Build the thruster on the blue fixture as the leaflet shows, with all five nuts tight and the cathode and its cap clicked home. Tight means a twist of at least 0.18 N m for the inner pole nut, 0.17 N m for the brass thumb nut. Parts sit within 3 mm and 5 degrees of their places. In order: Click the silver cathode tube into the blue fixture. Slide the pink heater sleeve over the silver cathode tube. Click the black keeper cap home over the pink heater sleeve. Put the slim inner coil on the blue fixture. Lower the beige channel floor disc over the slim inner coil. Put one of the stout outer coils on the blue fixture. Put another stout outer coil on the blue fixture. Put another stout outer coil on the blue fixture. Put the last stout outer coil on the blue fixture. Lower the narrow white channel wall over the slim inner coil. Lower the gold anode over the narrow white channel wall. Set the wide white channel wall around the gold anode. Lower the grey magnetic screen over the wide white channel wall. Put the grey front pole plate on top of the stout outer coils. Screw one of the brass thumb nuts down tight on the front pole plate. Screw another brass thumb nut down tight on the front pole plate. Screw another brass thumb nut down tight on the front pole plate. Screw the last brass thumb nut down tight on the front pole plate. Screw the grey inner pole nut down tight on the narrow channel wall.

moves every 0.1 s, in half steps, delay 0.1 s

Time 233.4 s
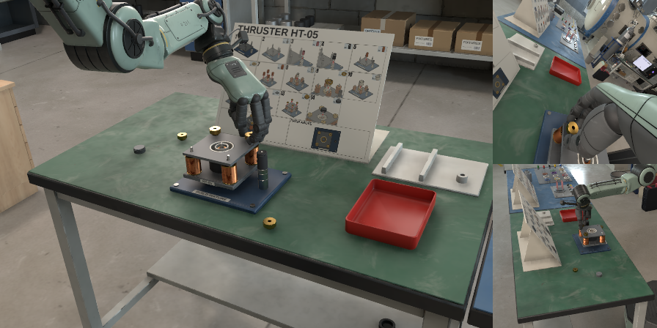C529 R496615497500600499572500431024t520533649i531576651m508576650r487552568e443549434

R500500500503414499500t500498500i499507498r500497508
R502498501501414498500t500501500i500504499m500502500r500497508
R501498498501416498500i500499500m500499500r500499506
R501498498502420497500r500500504
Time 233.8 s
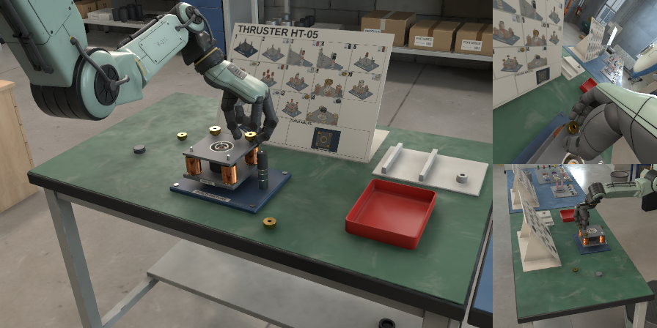C529 R496615496499600499599501488031t520532649i531583649m508581650r487548577e437559416

R501496498504424498500r500500503
R501496498503430499500
R503498499503434499500
R503498499503438499500
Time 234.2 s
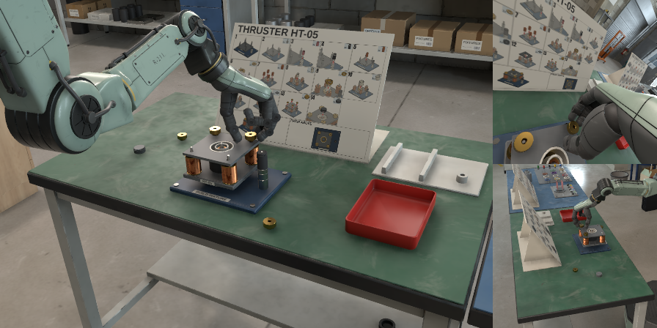C529 R495615496499600499592501540029t520532649i530580650m508580650r487548579e434562403

R501498498504440498500
R503496499504442498500
R504496498501444498500
R503496499501446498500
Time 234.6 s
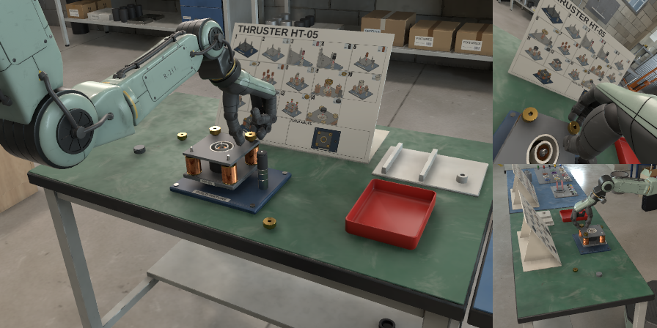C529 R496615496500600499565501576029t520532649i530580650m508580650r487548580e434563398

R503498499502446501500
R503498499502444501500
R503498499501444498500
R503500499500444500500
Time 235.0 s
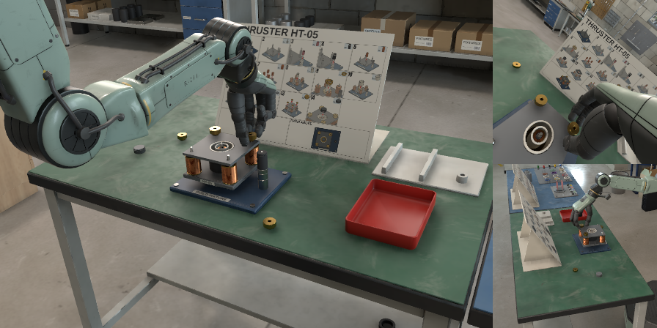C529 R496615496501600500528500596029t520532649i530580650m508580650r487548580e438563399

R503500499499440502500
R503498499502436501500
R503500499502432501500
R503500499499428502500
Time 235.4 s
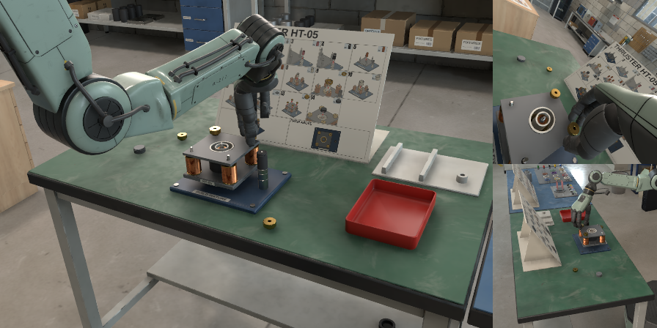C529 R496615496500600501479499598029t520532649i530580650m508580650r487548580e447560405

R504498500497424501500
R503498502498418499500
R503500502499416502500
R502500501499418502500
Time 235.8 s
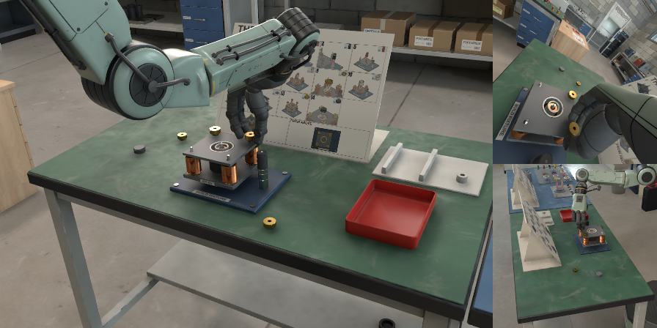C529 R496615496500600501427500568029t520532649i530580650m508580650r487548580e461551419

R502498501497420501500
R502498501498424499500
R502498501498428499500
R500498500498434499500
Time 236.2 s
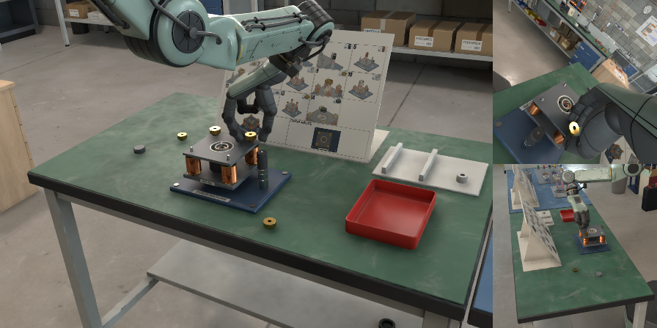C529 R497615496500600501401500516029t520532649i530580650m508580650r487548580e472538434

R499496502497458501500
hold
R500498500498498499500
R499500497
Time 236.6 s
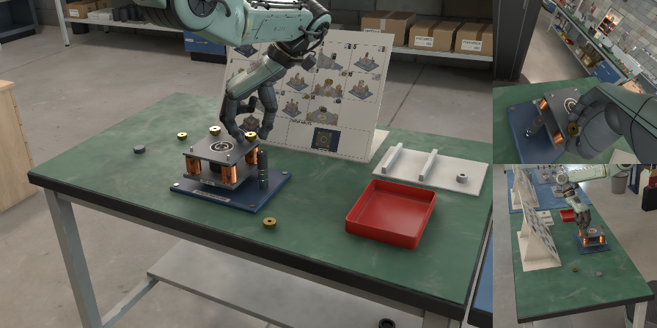C529 R497614496499600500400499497029t520532649i530580650m508580650r487548580e474532440

hold
Rm500499500
Rt500504500i500496500m500496500
R502500501500506500500t500508500i500493500m500492500
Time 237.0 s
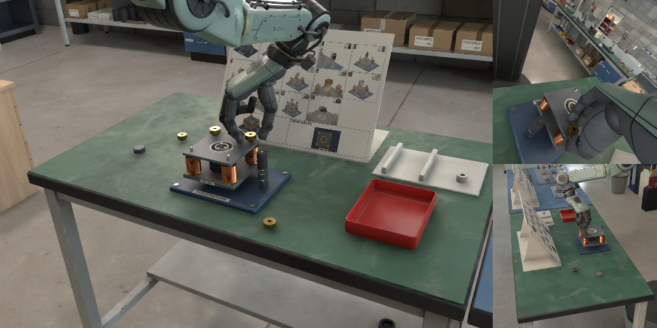C529 R497615496500600500400500497028t520533649i531580650m508579650r487548580e474532440

R500500500500528500500t500504500m500495500
R499500497500552500500t499504500i500496500m500495500
R499500497500566500500t500501500i500500499m500499500
R499500497500574500500t501509498i500498499m500496498r500500498
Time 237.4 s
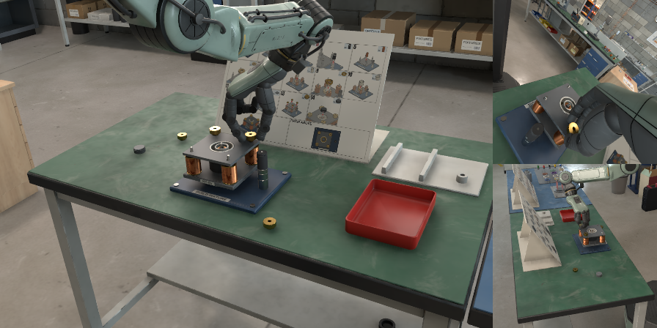C529 R497614496500600500405500531019t519537649i531574650m508575651r487548580e470541430

R499502497500578500500t503515495i499495498m500492496r500500496
R499502497503582499500t503517494i499493498m500491495
R498500499503584499500i499493498m500489496r500500496
R498500499500584500500r500500497
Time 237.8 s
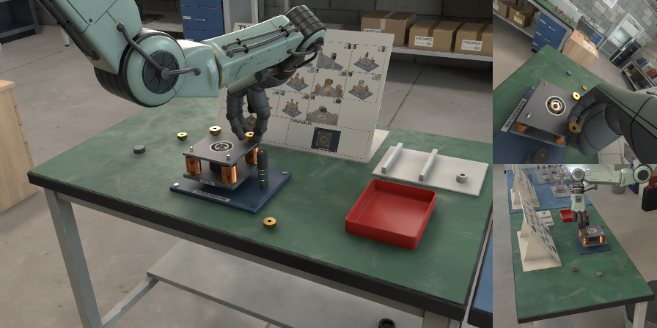C529 R496615496500600500440500580016t520539648i531573649m508575650r487548575e458554415

R498500499500580500500r500500497
R498500499501576498500r500501497
R498500499501572498500
R498500499501568498500m499490496r500501497
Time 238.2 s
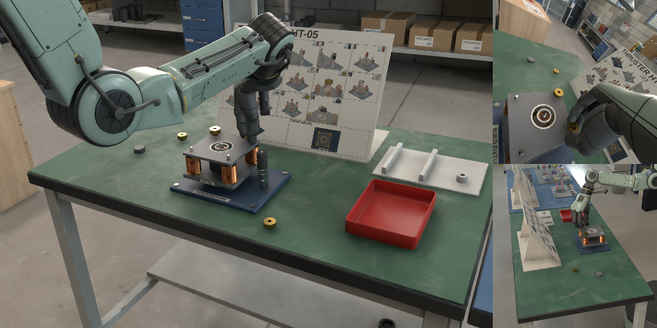C529 R496615496499600499494501600016t520539648i531573649m509575650r487549572e445561404

R498500499501564498500
R498498499501558498500t501515496r500501497
R498500499501556498500
R498500499500556500500
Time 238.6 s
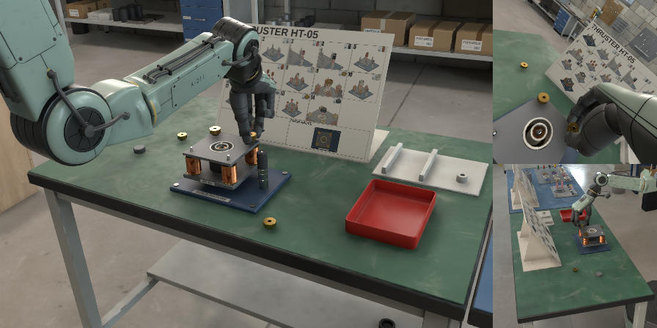C529 R496615496500600500539500592016t520539648i531573649m508575650r487550568e437563398

R498500499500556500500r500502499
R498500499500556500500
R498500499498556499500
R498500499498556499500
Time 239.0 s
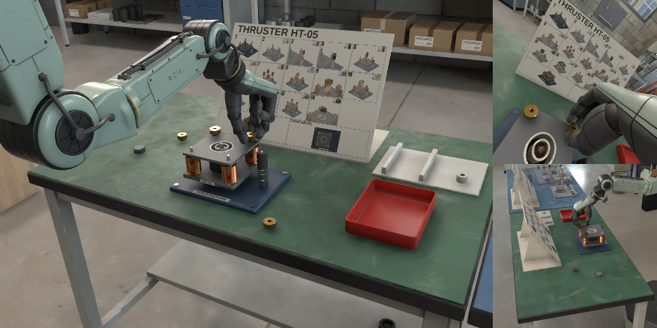C529 R496615496499600500574500567015t520540648i531574649m508575650r487552567e434563398

R498500499498556499500
R500500500498560499500
R500500500498564499500
R500500500498566499500
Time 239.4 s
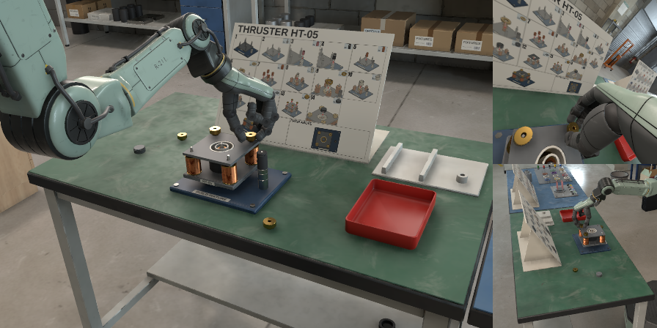C529 R496615496500600501596500527015t520539648i531573649m508575650r487552567e434562405

R500500500500570500500
R500500500499576502500
R500500500499580502500
R500500500497582501500
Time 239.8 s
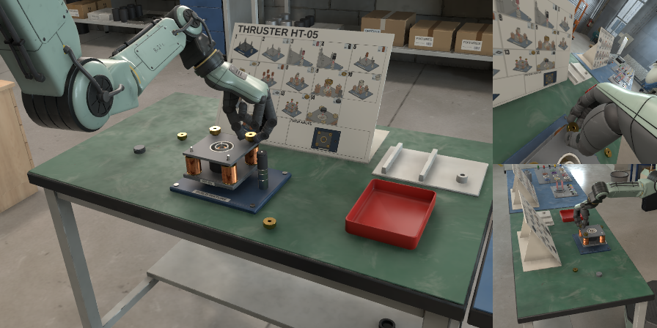C529 R496615497500600501593500463015t521539648i531573649m508574650r487552567e437557420

R500500500497584501500
R500500500499584502500
R500500500499580502500
R501500498499576502500
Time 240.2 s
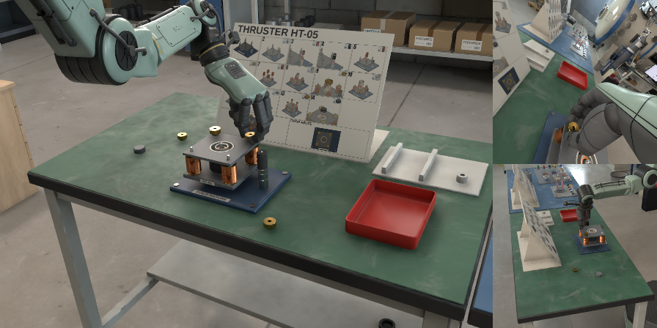C529 R496615497501600500553500415015t521539648i531573649m508574650r487552567e445546439

R501500498499552502500
R501500498499522502500
hold
hold
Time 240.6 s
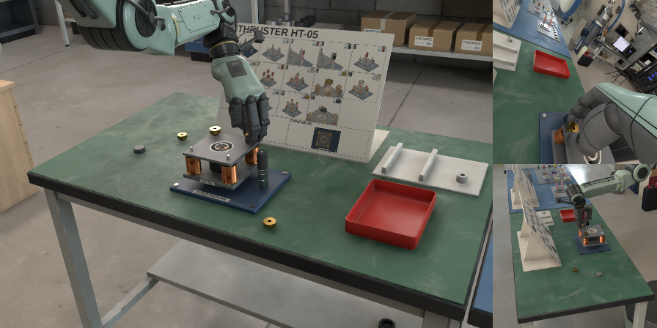C529 R496615497500600500538500407015t521539648i531573649m508574650r487552567e450540446

R498500499500498500500t501511497i499496499m500494497
R498500499500496500500t500503500i500499500m500499500
Rt500499500i500501500m500501500
R498500499500492500500
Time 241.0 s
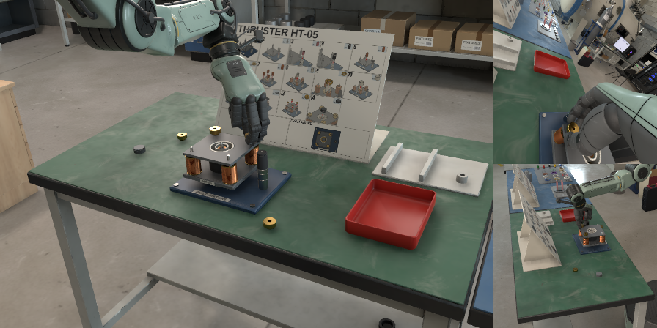C529 R496615497500600500539500408018t521537649i531574649m508575650r487552567e449540445

R498500499500464500500i500501500m500501500
R499500502500436500500t499500500i500501500m500501500
R498500499500422500500t499497500i500504500m500504500
R498500499503416499500t499496500i500504500m500505500
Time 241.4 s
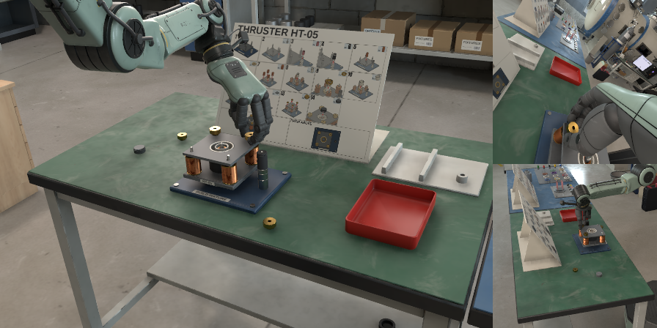C529 R496615497499600499572500431021t521536649i531576649m508577650r487552567e443549435

R498500499503414499500i500504500
R500498500501414498500i500501500r500499502
R500498500502416497500r500497507
R501498498502420497500i499500500r500497508
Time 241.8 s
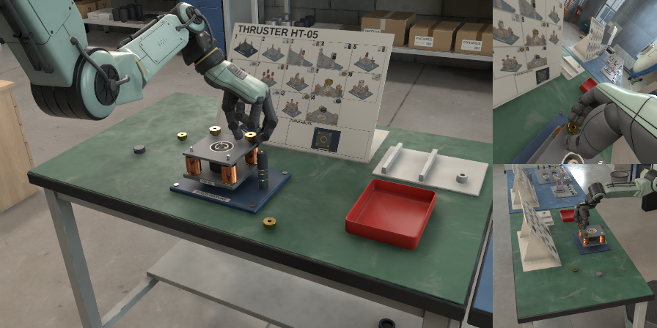C529 R496615496499600499599501487028t520533649i531579649m508581650r487551570e437559416

R501498498503424499500t499499500r500498508
R501498498503428499500r500499506
R501498498504432498500i500501501
R500496500504438498500
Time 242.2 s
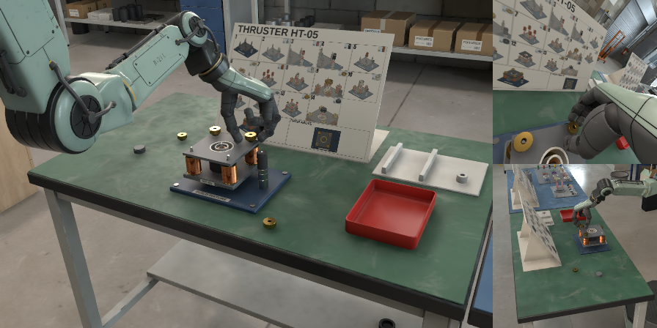C529 R496615496499600499591501541029t519532649i530580650m508581650r487548579e434562402

R500496500503442499500r500500501
R503498499501442498500
R503498499501444498500
R503496499503446499500
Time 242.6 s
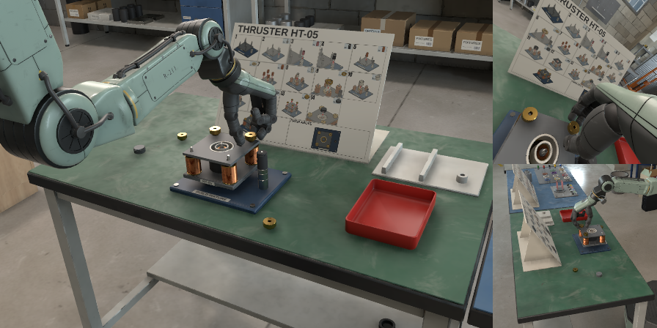C529 R496615496500600499565501576029t519532649i531580650m508581650r487548580e434563398

R503498499502446501500
R503498499502444501500
R503498499500444500500
R503500499500442500500
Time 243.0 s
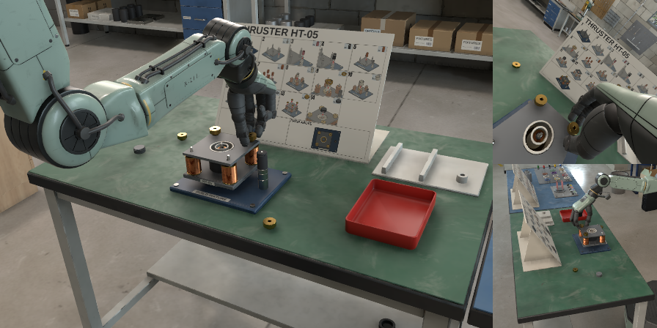C529 R496615496500600500528500596029t519532649i531580650m508581650r487548580e438563399

R503500499500440500500
R503498499500436500500
R503500499499432502500
R503500499499428502500
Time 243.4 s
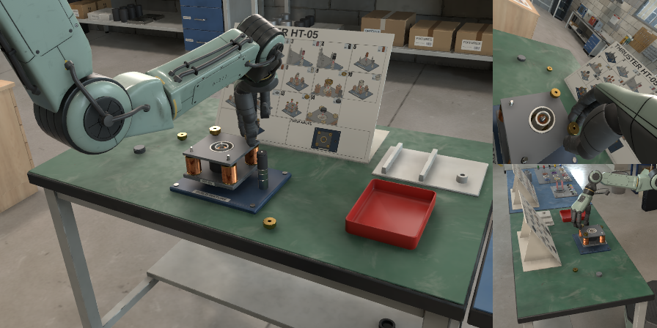C529 R496615496501600500479500598029t519532649i531580650m508581650r487548580e447560406

R502500501499424502500
R502500501499420502500
R503498502499416502500
R502498501499416502500
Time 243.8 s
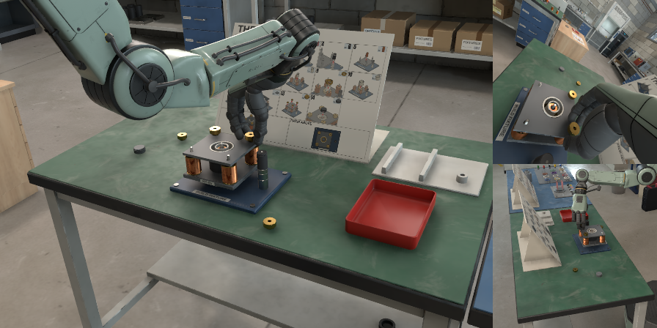C529 R497615496500600501427500568029t519532649i531580650m508581650r487548580e461551419

R502498501498420499500
R502498501498424499500
R500498500497430501500
R500498500497436501500
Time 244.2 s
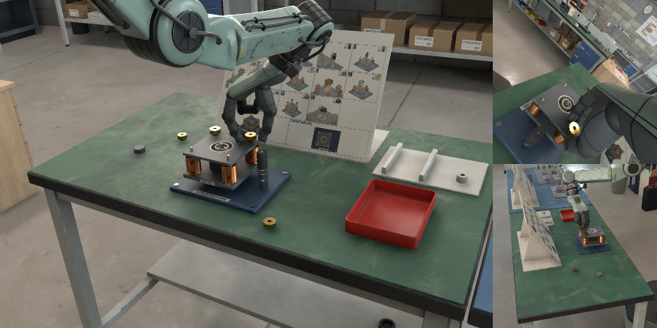C529 R497615496500600501401499517029t519532649i531580650m508581650r487548580e472538434

R499498502498458499500
R500498500498484499500
R498500499498496499500
R501498498
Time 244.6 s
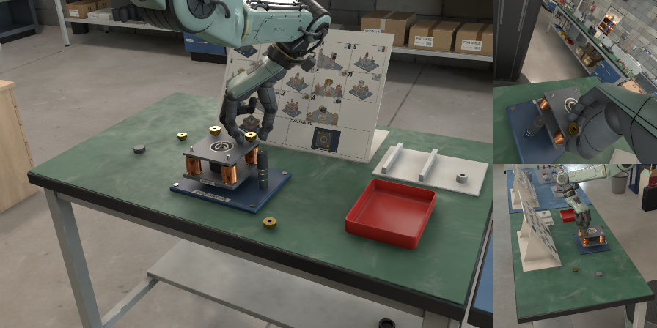C529 R497615496500600500400500497029t519532649i531580650m508581650r487548580e474532440

Rt500501500i500497500m500499500
Rt500505500i500494500m500495500
R499502502500504500500i500493500
R500500500500526500500t500505500i500493500m500494500
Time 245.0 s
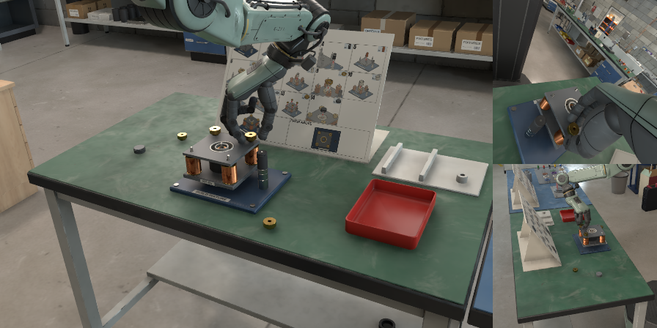C529 R497615496500600500400500498021t519536649i531575650m508577650r487548580e474532440

R501500498500552500500t500504500m500494500
R499500497500564500500t500504500i500498499m500499500
R499500497500572500500t501504499i499496499m500497499
R501502498500578500500t502511497i499493498m499494497r500500497
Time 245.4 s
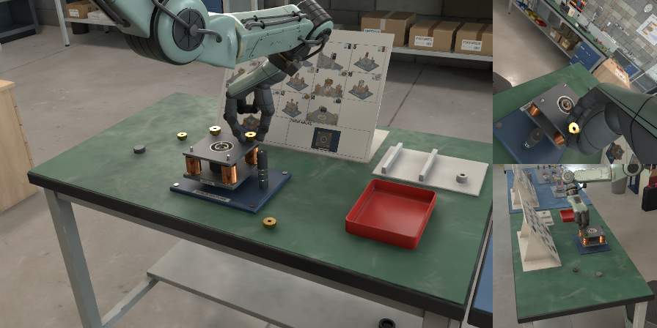C529 R497615496500600499410500543018t519537649i531573650m508576651r487548580e468544427

R498502499502582501500t503517494i498490496m499490495r500500496
R498500499503586499500i498489496
R499500497501584498500t502517495i498489497m500489496r500500496
R499500497501580498500t502517495
